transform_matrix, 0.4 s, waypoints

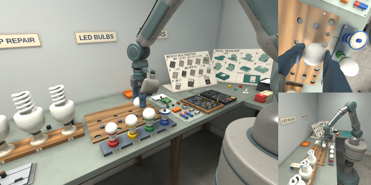R 469 220 88, -4 0 -100, -100 -1 4, 57. Base. Camera -42 502 385, 82 -43 -37, -48 -87 -6
matrix: 0.006 -0.999 -0.040 0.469 -1.000 -0.006 0.004 0.220 -0.004 0.040 -0.999 0.088; gripper: 0.057
base: 0.000 0.000 0.000

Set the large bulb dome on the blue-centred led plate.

matrix: 0.005 -0.999 -0.049 0.386 -1.000 -0.005 -0.002 0.171 0.001 0.049 -0.999 0.116; gripper: 0.054
